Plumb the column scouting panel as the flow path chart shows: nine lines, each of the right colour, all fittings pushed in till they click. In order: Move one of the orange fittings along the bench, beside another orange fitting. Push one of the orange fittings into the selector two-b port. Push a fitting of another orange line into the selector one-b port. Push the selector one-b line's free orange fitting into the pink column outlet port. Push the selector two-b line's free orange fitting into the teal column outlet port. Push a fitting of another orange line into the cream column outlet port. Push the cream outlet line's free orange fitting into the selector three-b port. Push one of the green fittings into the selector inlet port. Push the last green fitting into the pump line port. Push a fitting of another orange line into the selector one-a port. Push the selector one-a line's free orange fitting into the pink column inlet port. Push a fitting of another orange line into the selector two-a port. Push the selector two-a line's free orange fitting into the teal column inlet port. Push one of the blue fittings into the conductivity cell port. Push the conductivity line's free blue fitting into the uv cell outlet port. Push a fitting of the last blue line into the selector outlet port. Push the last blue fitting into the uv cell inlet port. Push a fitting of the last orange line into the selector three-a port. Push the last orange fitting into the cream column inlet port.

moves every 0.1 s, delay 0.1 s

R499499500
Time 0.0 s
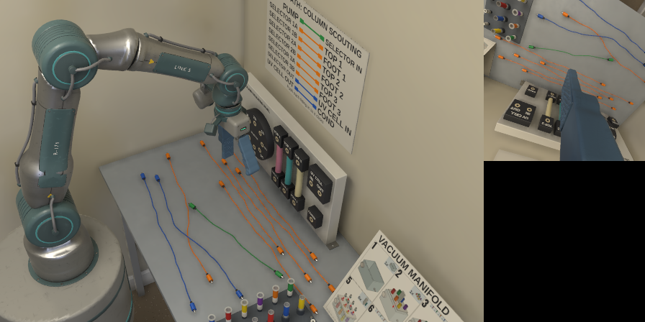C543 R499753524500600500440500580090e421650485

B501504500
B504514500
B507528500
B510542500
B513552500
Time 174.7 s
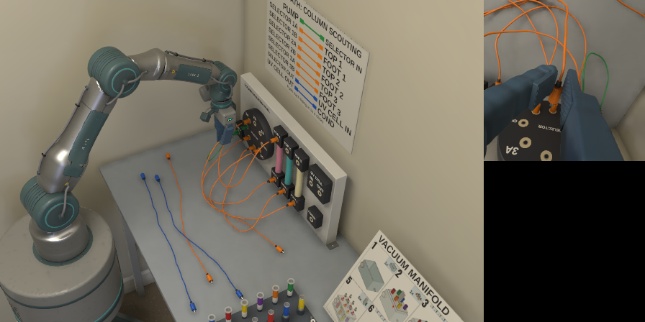C543 R495813614499600499453500588011e427712560

R528492524
R521494516
R514496509
R507498504
hold
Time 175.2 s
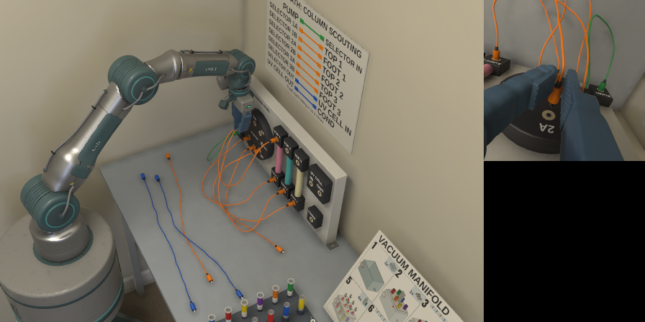C543 R506811622500600500453500588011e434721565

hold
hold
R499499499
hold
R499500499
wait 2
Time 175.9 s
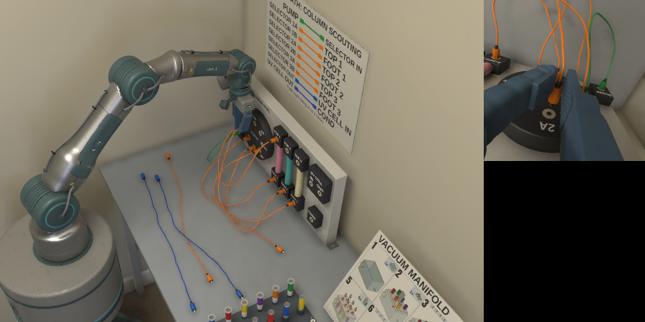C543 R506811622500600500453500588011e434721565

hold
R502498501
R505498503
R506499504
R506499503
R504498502
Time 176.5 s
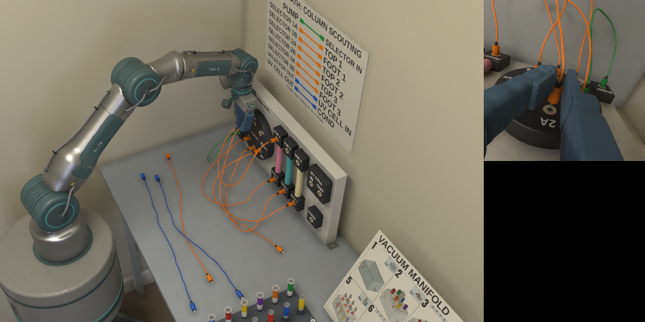C543 R508812624500600500453500588011e436723566

R503498501
R503499501
R503499502
R504499502
R505499503
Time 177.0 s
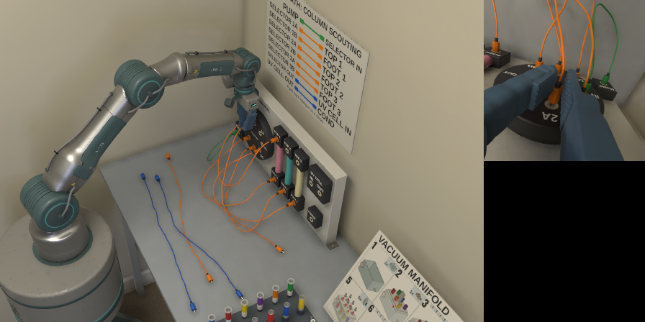C543 R510811625500600500453500589011e437726568

R506499503
R507499503
R508499504
R508499504
R507499503
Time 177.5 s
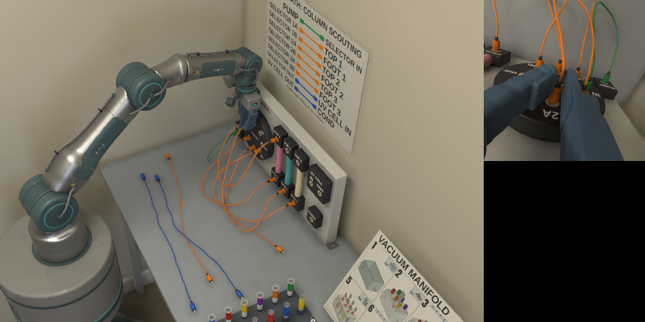C543 R511811625499600499454500589011e439729569

R505499503
R503499502
R501499500
R500498500
hold
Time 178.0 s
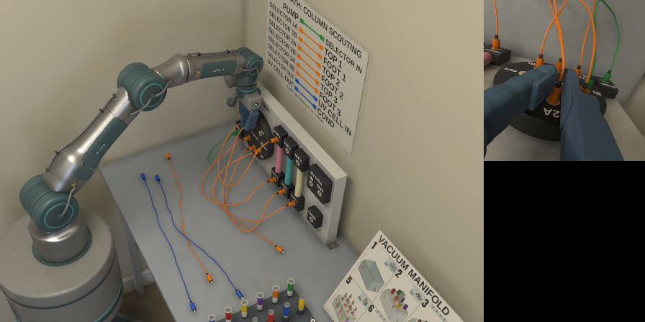C543 R511812625499600500453500588011e439728568

hold
R499498499500500500500
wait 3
R499498499500500500510
R499498499500500500508
hold
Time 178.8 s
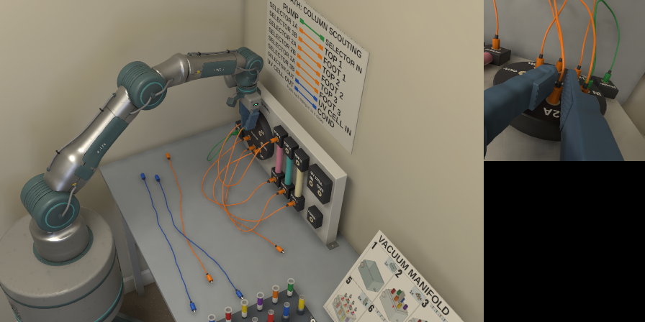C543 R511812625499600499453500588013e438728568

hold
R497497498500500499500
R493494497501500499500
R486489494
R478483487
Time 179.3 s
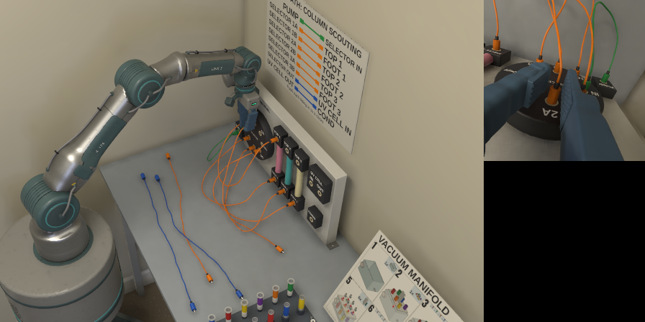C543 R509810625500600500453500588019e437726567

R473481477500503499511
R473484464501508498500
R477491453503512498500
R485499447504515498500
R492505446504517498500
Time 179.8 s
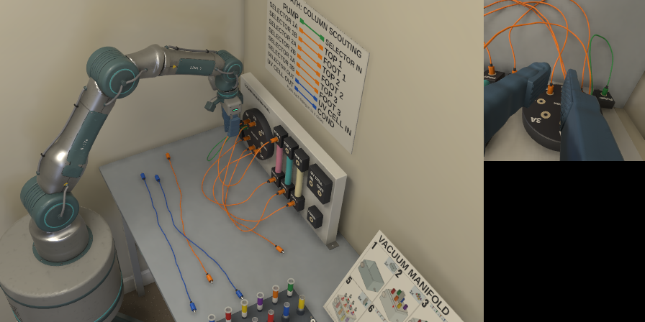C543 R496804605504600504468497595019e422705551

R499511446503517498500
R505515448503517498500
R510519450504517499500
R514522452505517499500
R517524453505517498500
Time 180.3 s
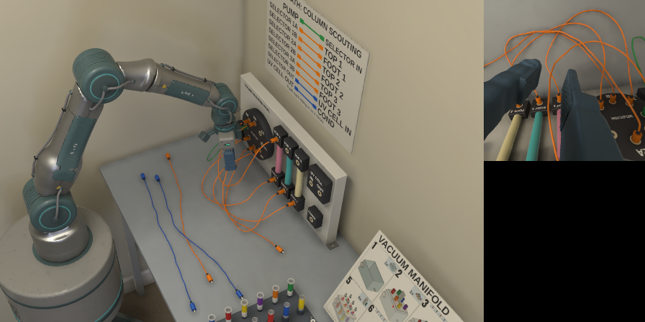C543 R500813577509599511500489599030e420700538

R519525455504517498500
R520526457504517498500
R522527459505517499500
R525526460506517499500
R527527461506517499500
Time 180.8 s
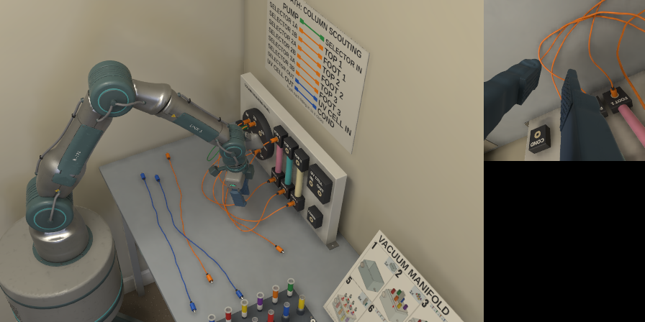C543 R512828555515597517530479593030e431704529

R529527463505516499500
R531527466506516499500
R532527470506517499500
R530527475506516500500
R525525483506514500500
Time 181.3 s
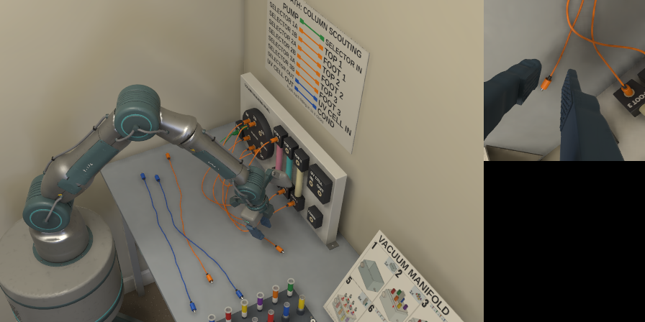C543 R529843537521595523557469577030e447716520

R518522490505511499500
R510517496502507499500
R504510499
R501504500
R499500500
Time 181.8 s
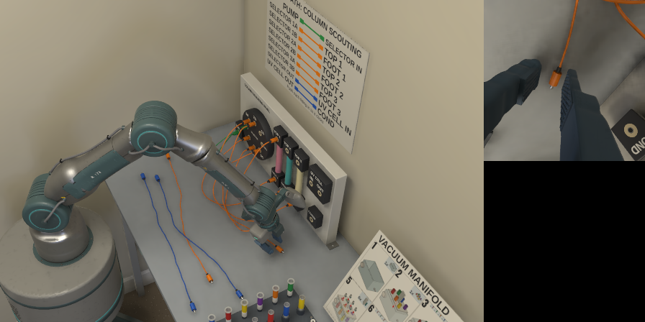C543 R535852534523594524565466568030e453723518

hold
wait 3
R498498501
hold
hold
R499498501
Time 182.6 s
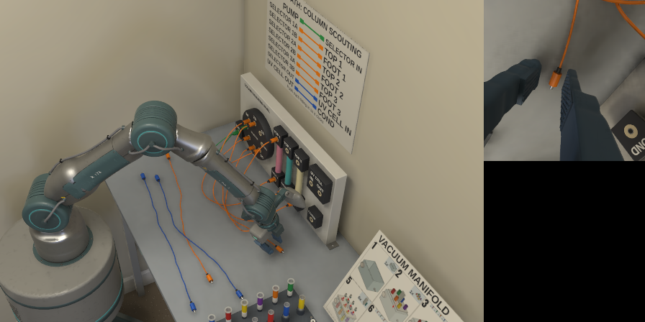C543 R534852534524594524565466568030e453723518

hold
R499499501501501500490
R500503502501504500500
R501508504500509500500
R502511506500510500500
R502511506500509499500
